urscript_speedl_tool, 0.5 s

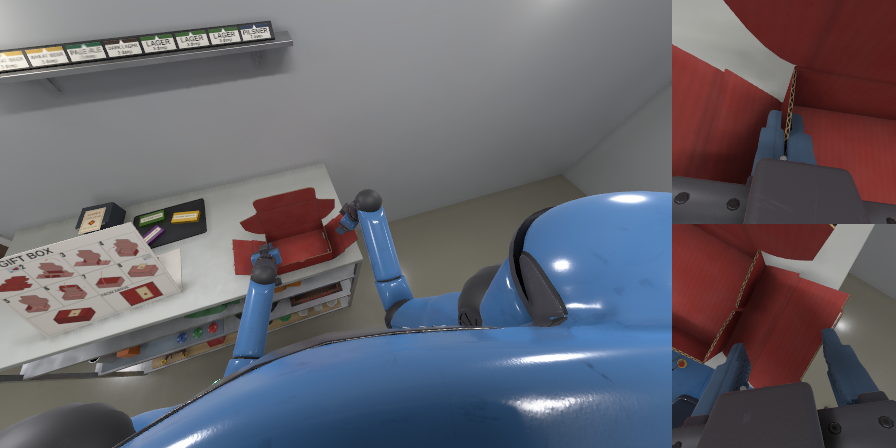R 35 706 448, -24 93 28, 56 -10 82, 68. L -268 803 396, -22 62 75, 96 0 28, 7. Base. Head -17 58. Camera 846, 0 85 53, 100 0 0

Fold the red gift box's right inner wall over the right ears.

speedl(in_tool([-0.049, 0.180, 0.026, -0.35, 0.33, 1.01]), a=5) # right
rq_move(71) # right
speedl(in_tool([0.000, 0.000, 0.000, 0.00, 0.00, 0.00]), a=5) # left
rq_move(255) # left
set_base([0.000, 0.000, 0.000])
set_head([0.00, 0.00])
